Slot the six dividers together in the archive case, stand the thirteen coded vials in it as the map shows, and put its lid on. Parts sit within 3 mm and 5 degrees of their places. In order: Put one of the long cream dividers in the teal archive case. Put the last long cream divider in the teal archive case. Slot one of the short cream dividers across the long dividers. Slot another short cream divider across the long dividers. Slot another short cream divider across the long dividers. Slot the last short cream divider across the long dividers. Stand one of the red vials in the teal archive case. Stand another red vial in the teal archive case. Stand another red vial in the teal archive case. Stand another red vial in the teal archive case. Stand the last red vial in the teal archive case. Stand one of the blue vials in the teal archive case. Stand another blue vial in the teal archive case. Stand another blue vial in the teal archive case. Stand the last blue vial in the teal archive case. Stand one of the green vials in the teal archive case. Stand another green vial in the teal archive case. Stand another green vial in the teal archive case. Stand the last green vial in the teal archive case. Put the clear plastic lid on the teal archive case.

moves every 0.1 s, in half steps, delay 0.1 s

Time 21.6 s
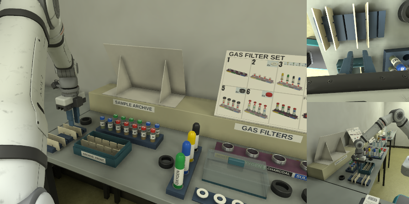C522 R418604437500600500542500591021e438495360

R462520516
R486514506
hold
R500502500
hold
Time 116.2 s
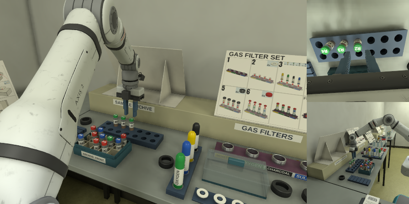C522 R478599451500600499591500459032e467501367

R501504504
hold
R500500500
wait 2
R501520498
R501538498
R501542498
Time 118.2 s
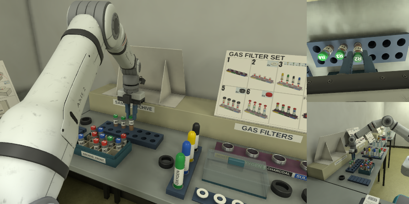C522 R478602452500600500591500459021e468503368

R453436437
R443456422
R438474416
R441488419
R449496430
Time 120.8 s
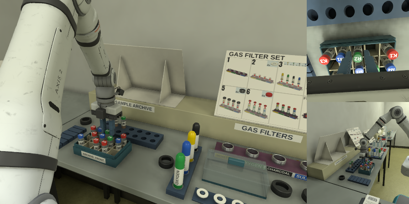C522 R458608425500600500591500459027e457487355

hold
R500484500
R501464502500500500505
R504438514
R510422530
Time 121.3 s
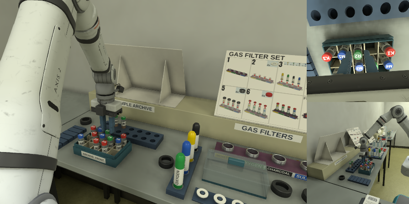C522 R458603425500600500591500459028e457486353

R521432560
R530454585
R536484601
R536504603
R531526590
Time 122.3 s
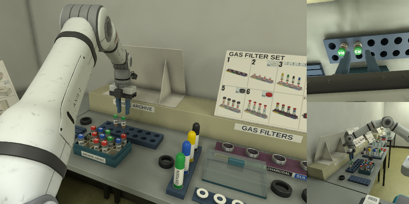C522 R469600457500600500591500459032e463506370

hold
hold
R498500499
hold
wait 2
R501520498
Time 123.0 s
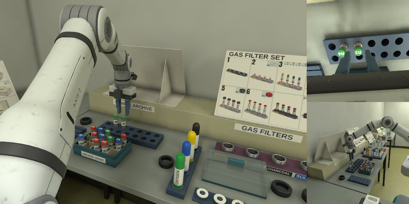C522 R469600457500600500591500459032e463506371

R501538498
R500540500
R499526502500500500468
R500512500
R500506500
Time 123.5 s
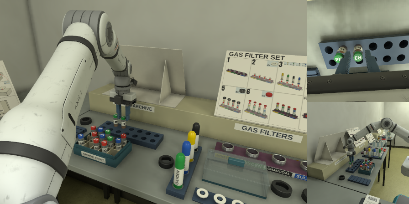C522 R469607457500600500591500459032e463509372

R500502500
hold
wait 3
R501484498
R499462496
R500432479
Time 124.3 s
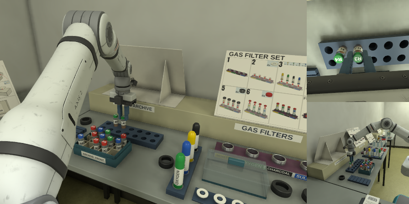C522 R469606457500600500591500459021e463509372

R497418458
R498424427
R496444401
R497464385
R496478381
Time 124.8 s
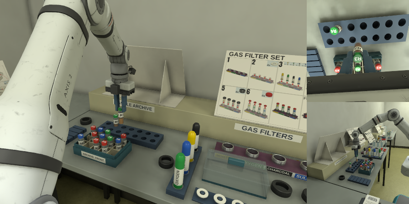C522 R468589440500600500591500459021e462491359

R496486381
R496492381
R497496385
R496498395
R498498425
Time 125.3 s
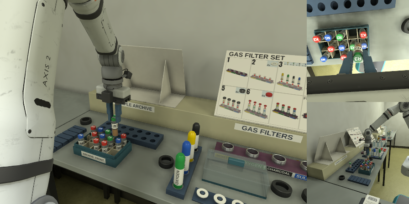C522 R467587410500600501591500459021e461474336

R499500452
R500500477
R499500489
hold
hold
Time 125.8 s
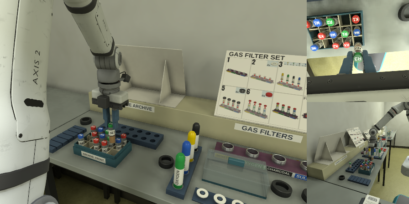C522 R467587401500600500591500459021e461470328

hold
R502530501
R502560501500498500500
R500584500
R499586502
R500568500
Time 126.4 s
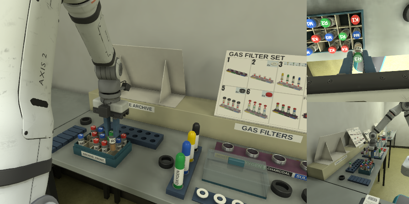C522 R467597401500600500592500460021e461473334

R500544500
R500522500
R500510500501500498510
R500504500501500498506
hold
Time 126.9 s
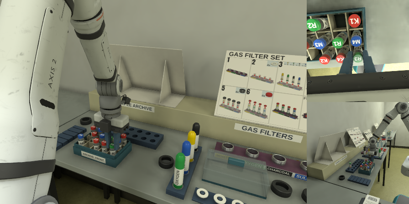C522 R467607401500600500592500460022e462477341

hold
hold
hold
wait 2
R500482500
R499460502500500500505
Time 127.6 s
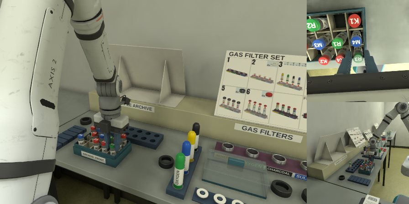C522 R467608401501600500592499460027e462477342

R498430508
R496416522
R493432556
R489462590
R486490610
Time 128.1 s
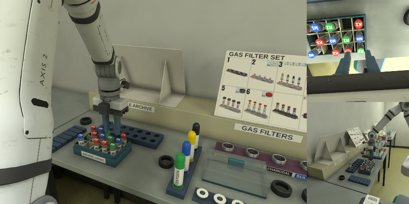C522 R466592406501600500592500460032e461473335

R484500616
R485504614
R484508616502502501500
R484512616
R485516614
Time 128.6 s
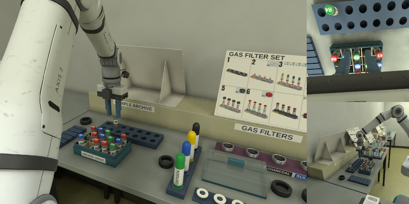C522 R463592435501600500591499459032e459487354

R487524606
R489530592
R491530562
R495526532
R497516510
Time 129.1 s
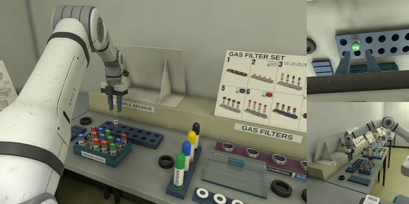C522 R460597459501600500591499459032e458507372

R499508502
hold
hold
hold
R502518501
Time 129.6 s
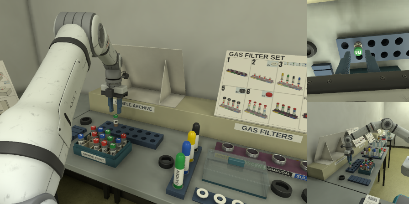C522 R459600461501600500591500459032e458509373

R502536501
R500540500
R500526500499500502468
R501514498
R501508498500500500500
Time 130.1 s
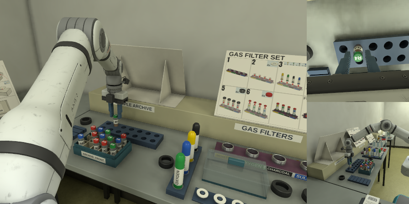C522 R459607461500600500591500459032e458512375

hold
hold
R500498500
hold
hold
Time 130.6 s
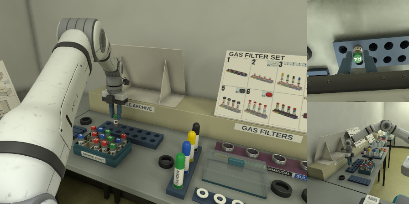C522 R459608461500600500591500459022e458512375

hold
hold
R500480500
R499458498
R492430485
R482416468
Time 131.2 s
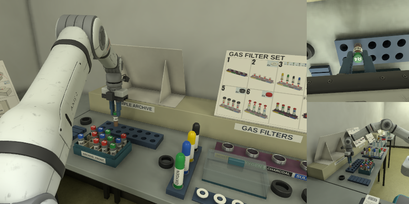C522 R459603461500600500591500459021e458511374

R465422440
R453442416
R442466401
R441482399
R442494401
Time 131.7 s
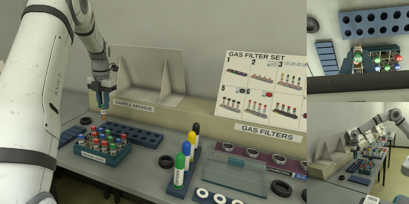C522 R448588442500600501591500459021e454492359

R448498409
R461498431
R474498458
R487500480
hold
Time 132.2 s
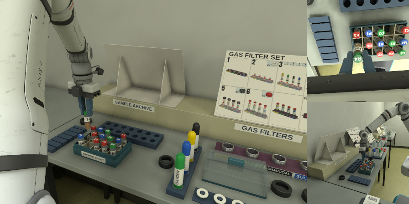C522 R438587425500600500591500459021e449480345

R499500498
hold
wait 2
R500528500
R500558500
R500582500
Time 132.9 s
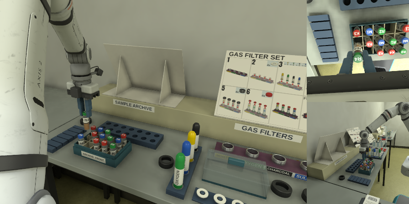C522 R438589424500600500591500459021e449480346

R500584500
R500566500
R500544500
R501522498
R501510498500500500510
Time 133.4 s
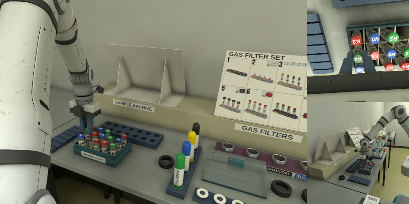C522 R438606424500600500591500459021e448487354

R500502500500500500506
R500502500
hold
hold
hold
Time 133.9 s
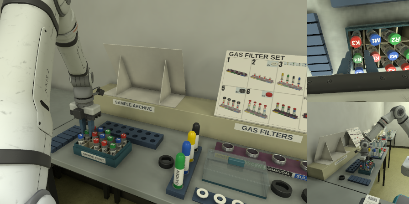C522 R438608424500600500591500459027e448488354

hold
hold
hold
R500480500
R502458501500502500509
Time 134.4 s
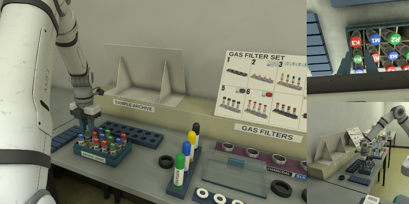C522 R438608424500600500591500459027e448488354

R507426498500508500500
R516406494500516500500
R537398487500522500500
R559408481500526500500
R584432475500530500500
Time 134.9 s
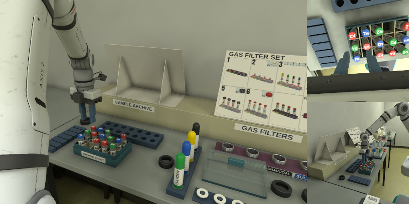C522 R441590423500600500587500450036e450480345

R602460470498532499500
R611482466498534499500
R615494466500534500500
R615500466500536500500
R615500466500536500500
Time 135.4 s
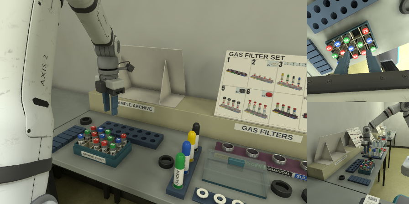C522 R467580415500600500569500428036e461473335

R615500468500538500500
R615500466499538498500
R615500466499538498500
R615500468501538498500
R615500468500540500500
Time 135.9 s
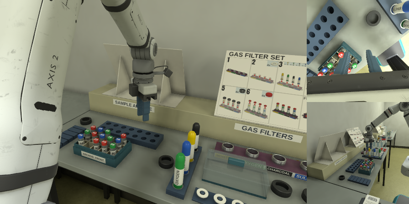C522 R496580406500600500542500409036e471472331

R615500466500540500500
R613504465498538499500
R613506465499536498500
R615508468501536498500
R615510468501536498500
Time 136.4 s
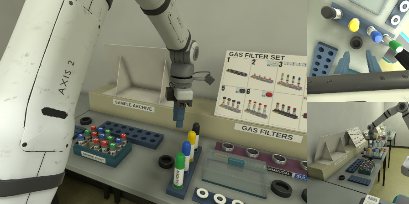C522 R523580399499600500512500401036e483474329

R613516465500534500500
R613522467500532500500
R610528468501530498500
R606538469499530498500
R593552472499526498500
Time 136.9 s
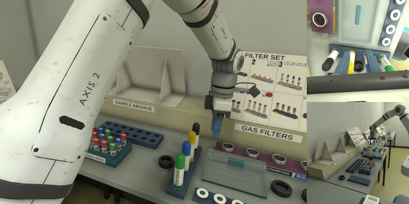C522 R555585389499600500479500402036e498481330

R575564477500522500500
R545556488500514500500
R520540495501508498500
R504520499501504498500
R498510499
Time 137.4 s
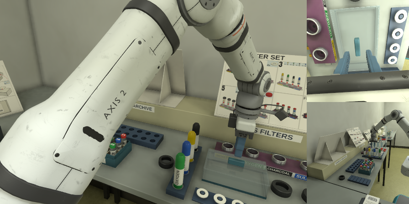C522 R571598384500600500463500407036e511490333

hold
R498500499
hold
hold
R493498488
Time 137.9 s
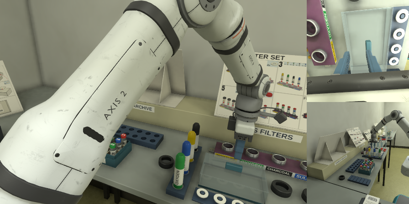C522 R571600384500600500462500408036e511490333

R484498475
R483498470
R486500475
R492500485
R496500493
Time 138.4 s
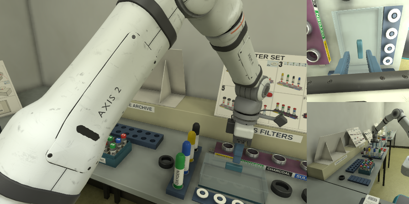C522 R568600379500600500462500408036e509487330

hold
hold
R501528498
R501552498
R501552498
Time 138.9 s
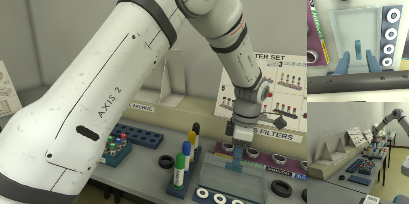C522 R567603378500600500462500408036e509487330

R500530500500502500464
R498514499
R498508499500500500500
R500502500
hold
